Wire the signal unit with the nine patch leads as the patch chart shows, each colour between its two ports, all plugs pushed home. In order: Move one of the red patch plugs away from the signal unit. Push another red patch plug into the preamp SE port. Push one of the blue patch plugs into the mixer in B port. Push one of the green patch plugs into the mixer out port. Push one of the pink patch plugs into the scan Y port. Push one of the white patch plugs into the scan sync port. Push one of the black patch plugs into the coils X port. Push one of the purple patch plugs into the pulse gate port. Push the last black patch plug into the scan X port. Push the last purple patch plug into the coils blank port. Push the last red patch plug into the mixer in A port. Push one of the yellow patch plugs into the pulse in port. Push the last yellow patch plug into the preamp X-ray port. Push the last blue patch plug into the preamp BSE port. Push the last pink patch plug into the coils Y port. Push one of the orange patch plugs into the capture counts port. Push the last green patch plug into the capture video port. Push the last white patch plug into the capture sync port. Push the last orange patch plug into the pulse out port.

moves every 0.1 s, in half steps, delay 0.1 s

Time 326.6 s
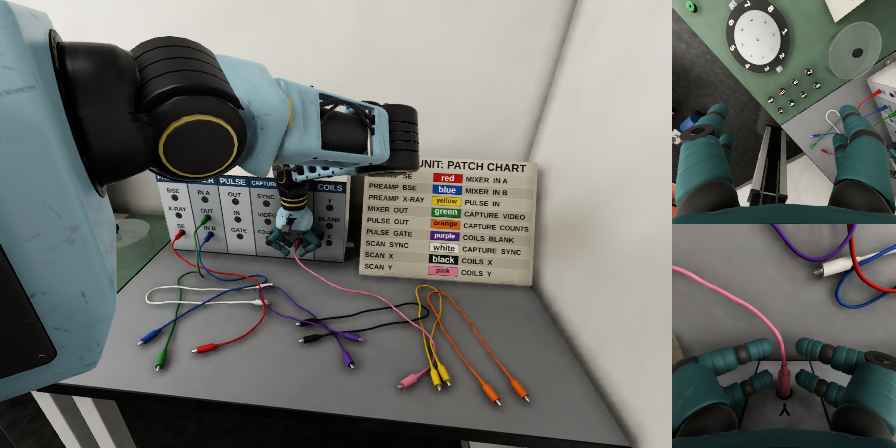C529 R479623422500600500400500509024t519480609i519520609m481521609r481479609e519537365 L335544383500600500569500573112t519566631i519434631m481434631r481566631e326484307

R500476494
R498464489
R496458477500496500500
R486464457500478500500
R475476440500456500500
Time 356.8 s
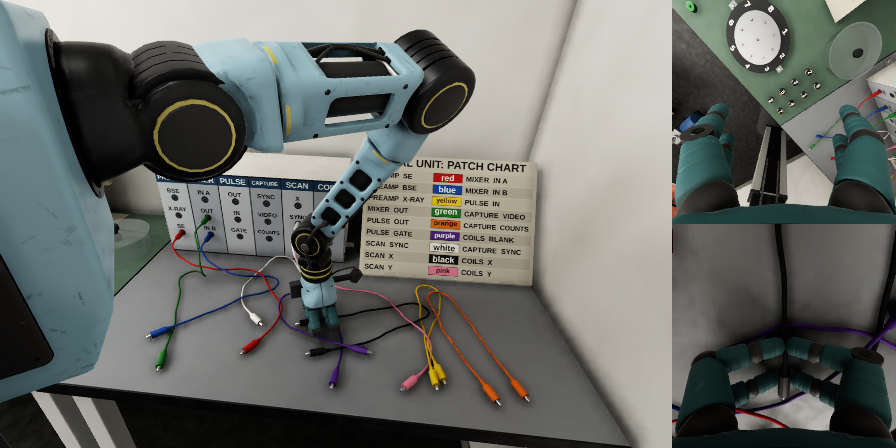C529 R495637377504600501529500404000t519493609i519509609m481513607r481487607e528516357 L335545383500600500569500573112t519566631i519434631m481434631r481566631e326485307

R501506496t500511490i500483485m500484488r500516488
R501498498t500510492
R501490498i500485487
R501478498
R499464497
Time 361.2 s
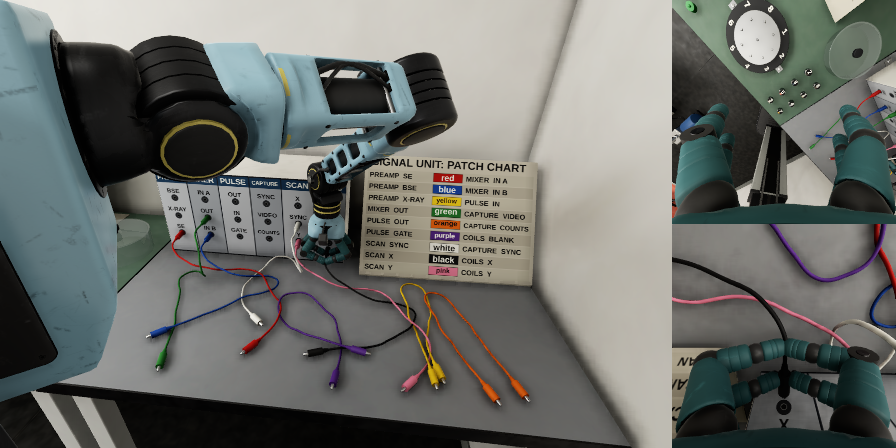C529 R498624415500600500400500506000t519495607i519506607m481511607r481489607e526523360 L335544383500600500569500573112t519566631i519434631m481434631r481566631e326484307

R500498511
R501498509
R500498506
R500498504
R499498504
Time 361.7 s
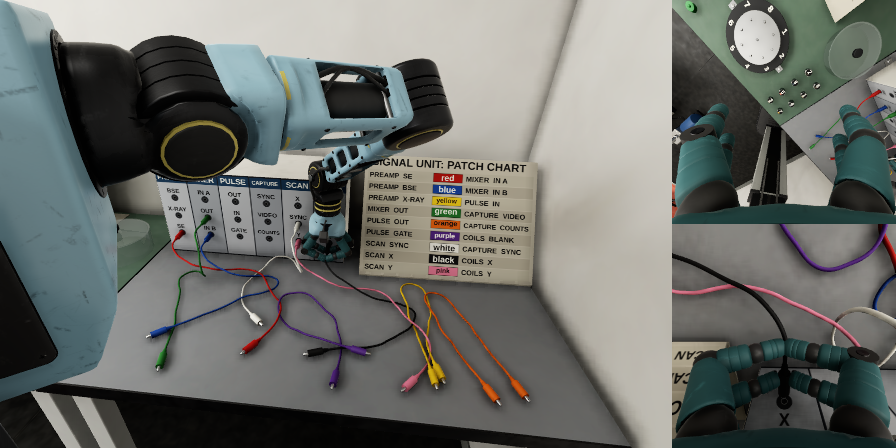C529 R498624417500600500400500506000t519495607i519506607m481511607r481489607e525524361 L335544383500600500569500573112t519566631i519434631m481434631r481566631e326484307

hold
hold
R500498500
R500496500
hold
R500498500
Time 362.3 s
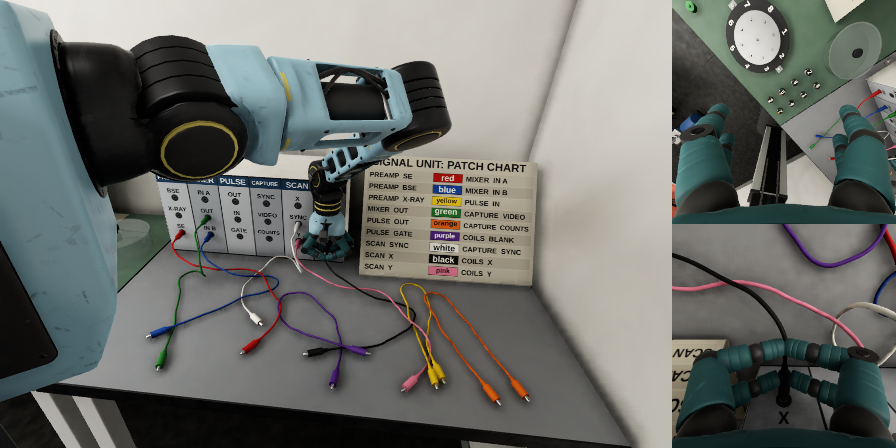C529 R498624418500600500400500506000t519495607i519506607m481511607r481489607e525525361 L335544383500600500569500573112t519566631i519434631m481434631r481566631e326484307

R499498502
hold
R499498502
R499498502
R501498503
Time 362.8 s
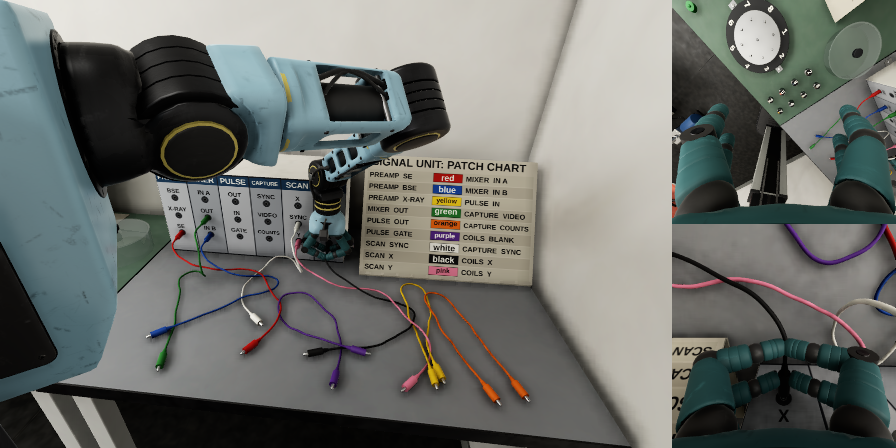C529 R498624419500600500400500506000t519495607i519506607m481511607r481489607e525525361 L335544383500600500569500573112t519566631i519434631m481434631r481566631e326484307

R500498504
hold
R499498502
hold
hold
R500496500
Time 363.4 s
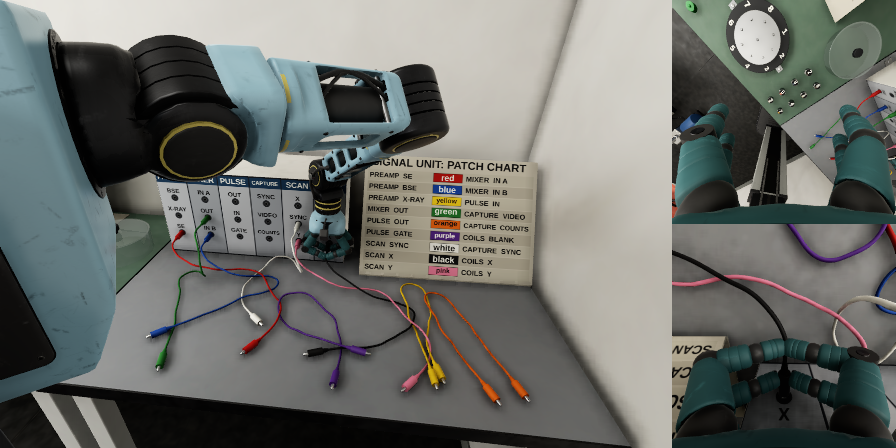C529 R498624419500600500400500506000t519495607i519506607m481511607r481489607e524525362 L335544383500600500569500573112t519566631i519434631m481434631r481566631e326485307

hold
R499494502
R499494504
R500494506
R498496510
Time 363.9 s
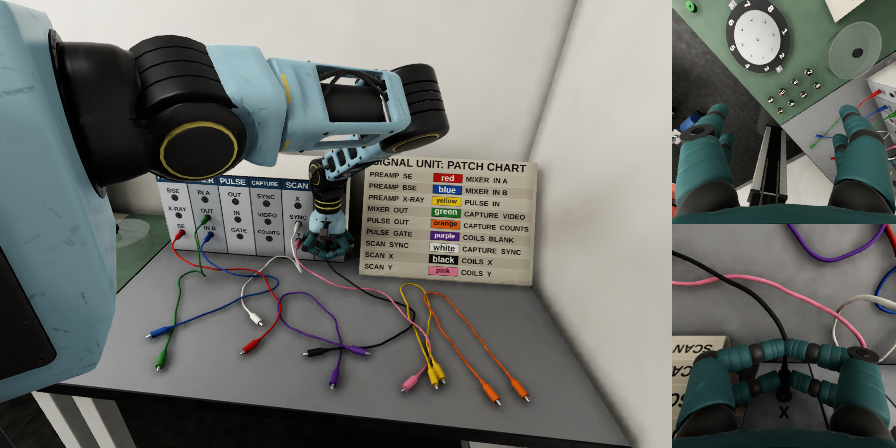C529 R498623419500600500400500506000t519495607i519506607m481511607r481489607e524525362 L335544383500600500569500573112t519566631i519434631m481434631r481566631e326485307

R499498515
R500498517
R502498518
R502498518
hold
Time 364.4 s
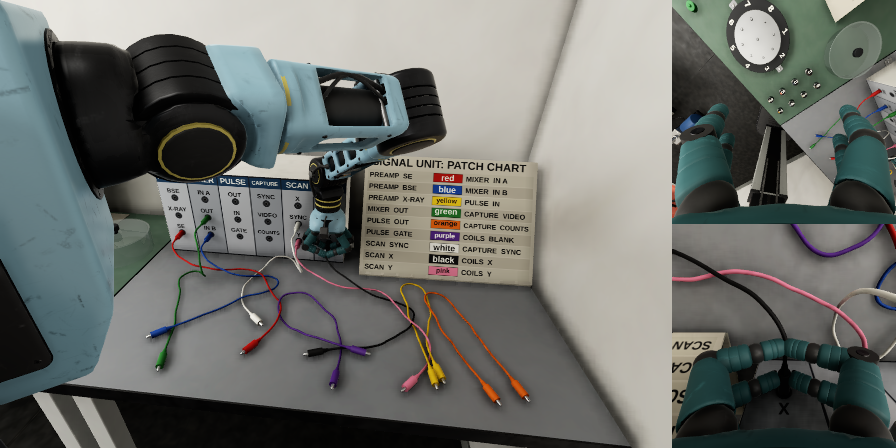C529 R498623421500600500400500506000t519495607i519506607m481511607r481489607e524527362 L335544382500600500569500573112t519566631i519434631m481434631r481566631e326485307

hold
R500496504r500515488
R498496499
R500496496
R498496493m500485488
